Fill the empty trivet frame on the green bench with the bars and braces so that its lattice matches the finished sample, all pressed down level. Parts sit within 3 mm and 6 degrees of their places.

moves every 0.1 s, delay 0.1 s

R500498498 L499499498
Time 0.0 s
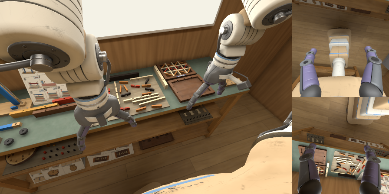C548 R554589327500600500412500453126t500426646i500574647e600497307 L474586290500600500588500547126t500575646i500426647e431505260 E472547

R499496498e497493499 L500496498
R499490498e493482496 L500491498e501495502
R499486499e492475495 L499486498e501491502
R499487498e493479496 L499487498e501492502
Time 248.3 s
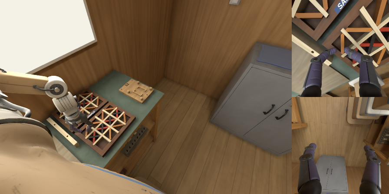C549 R613588234500600500414500552126t500426646i500574647e616491184 L417659327496600499597504523018t500518645i500483647e383550309 E531549

L483496458500492500500
L481497453500491500500
L481500452500491499500
L481503451500491499500
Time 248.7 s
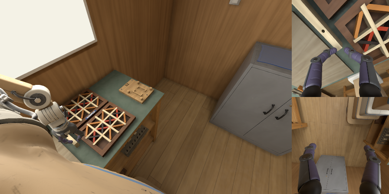C549 R613588234500600500414500552126t500426646i500574647e616491184 L409658308496600499594504535018t500518645i500483647e380540306 E531549

L480503451500491499500
L480501452501491499500
L481500453501491499500
L481499452501491499500
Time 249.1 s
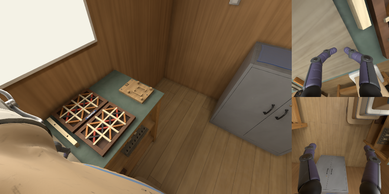C549 R613588234500600500414500552126t500426646i500574647e616491185 L401659287497600498588503547018t500518645i500483647e379540304 E531549

L480499452501490499500
L480498452501490499500
L480499452501491499500
L480499451501491499500
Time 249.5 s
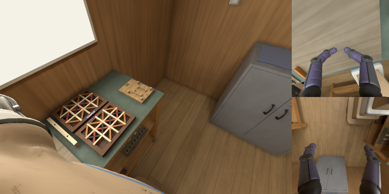C549 R613588234500600500414500552126t500426646i500574647e616491185 L392659266499600498580502559018t500518645i500483647e377548300 E531549

L480499451501490500500
L481499452501490500500
L481499453501491500500
L480499452501491500500
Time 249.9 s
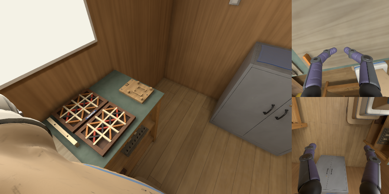C549 R613588234500600500414500552126t500426646i500574647e616491185 L384659246500600499571501570018t500518645i500483647e375559288 E531549

L480500452501491500500
L483501456501491500500
L485500461500492500500
L488498470500494501500
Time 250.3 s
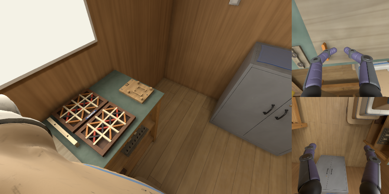C549 R613588234500600500414500552126t500426646i500574647e616491185 L376660226501600500561500579018t500518645i500483647e374566272 E531549

L492497480500496501500
L495499487
L497501493500499500500
L499504498
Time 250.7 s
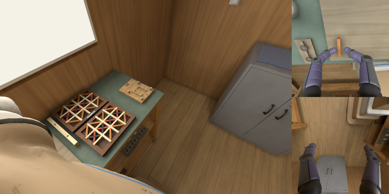C549 R613588234500600500414500552126t500426646i500574647e616491185 L372660218500600500557500582018t500518645i500483647e374567265 E531549

L500503500
hold
hold
hold
hold
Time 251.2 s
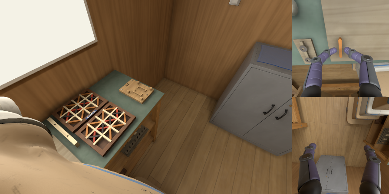C549 R613588234500600500414500552126t500426646i500574647e616491185 L372661218500600500557500582018t500518645i500483647e374568265 E531549

L500500500
L501500501
hold
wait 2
L501502500
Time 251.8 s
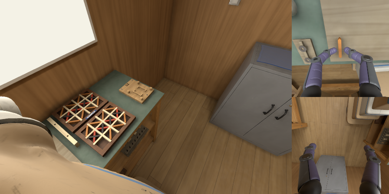C549 R613588234500600500414500552126t500426646i500574647e616491185 L373661218500600500557500582018t500518645i500483647e374568265 E531549

L501506499
L501509499
L500509500t500496500i500505500e504508499
L500506500
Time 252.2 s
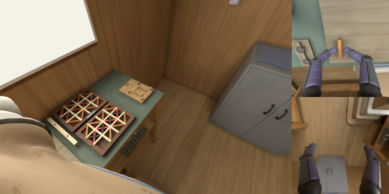C549 R613588234500600500414500552126t500426646i500574647e616491185 L373665218501600500557500582016t500517645i500484647e375570265 E531549

L500504500t500496501i500505500
Lt500496501i500505500
Lt500496500i500505500
Lt500499499i500502499
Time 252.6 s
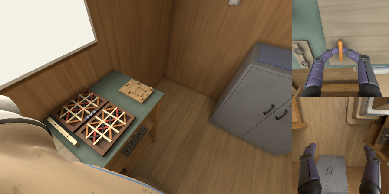C549 R613588234500600500414500552126t500426646i500574647e616492185 L373666218500600500557500582007t500512647i500489647e376571264 E531549

Lt500488494i500518491
L500496500t500477487i500533479
L501491500t500470481i500541470
L501483501t500471482i500540471
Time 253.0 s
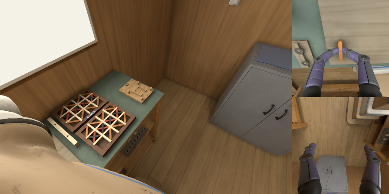C549 R613588234500600500414500552126t500426646i500574647e616492185 L373664218500600500557500582003t500510645i500491646e376570265 E531549

L502478503500499500500t500472483
L507484509500498500500
L512494517500496500500
L519498526500493500500
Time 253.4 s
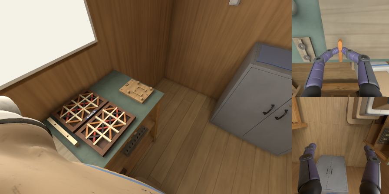C549 R613588234500600500414500552126t500426646i500574647e616492185 L376659222500600499554501584003t500510645i500490646e374567270 E531549

L525497535500492500500
L530498541500491500500
L533499545500489499500
L533499545499489499500
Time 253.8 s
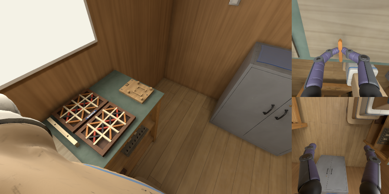C549 R613588234500600500414500552126t500426646i500574647e616492185 L388658239499600499542501591003t500510645i500491646e374562284 E531549

L533499544499489499500
L533499544499489499500
L532499544500489499500
L532499543500489500500
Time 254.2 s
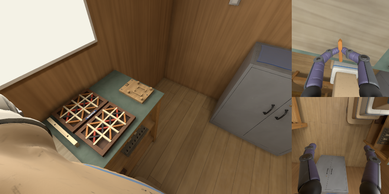C549 R613588234500600500414500552126t500426646i500574647e616492185 L402658258500600498526502597003t500510645i500490646e376554296 E531549

L533499543499489499500
L533499544499489499500
L532499542498489500500
L531499542498490500500
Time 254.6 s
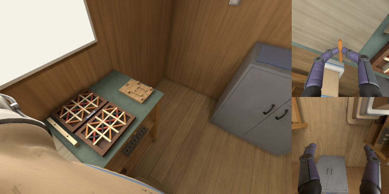C549 R613588234500600500414500552126t500426646i500574647e616492185 L417658278501600497510502600003t500510645i500490646e379548303 E531549

L531499543499489500500
L531499543499489500500
L530499543499489501500
L528501541498489501500
